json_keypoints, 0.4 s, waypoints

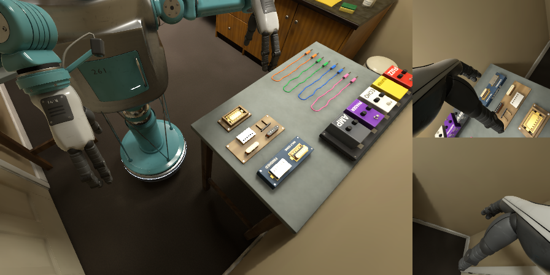R 552 -33 349, 0 0 -100, 100 0 0, 96, tips 15 -12 123, 21 106 124, 4 106 125. L 385 405 345, 0 0 -100, -100 0 0, 96, tips 15 12 123, 21 -106 124, 4 -106 125. Base. Camera 795 91 700, -49 20 -85, 37 93 1
{"right": {"points": [551.9, -33.0, 469.3, 493.9, -33.0, 349.4, 609.9, -33.0, 349.3], "thumb": [15.0, -12.0, 123.1], "index": [21.2, 105.6, 124.3], "middle": [4.0, 106.3, 125.3]}, "left": {"points": [385.4, 404.8, 465.3, 327.4, 404.9, 345.3, 443.4, 404.8, 345.3], "thumb": [15.1, 12.0, 123.1], "index": [21.2, -105.6, 124.2], "middle": [4.1, -106.2, 125.3]}, "base": [0.0, 0.0, 0.000]}

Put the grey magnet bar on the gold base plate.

{"right": {"points": [551.9, -32.5, 469.4, 493.9, -32.5, 349.5, 609.9, -32.6, 349.4]}, "left": {"points": [385.4, 405.3, 465.1, 332.0, 405.3, 345.1, 438.8, 405.3, 345.1], "index": [17.1, -105.6, 124.2], "middle": [4.6, -64.3, 111.8]}, "base": [0.1, -0.3, 0.000]}
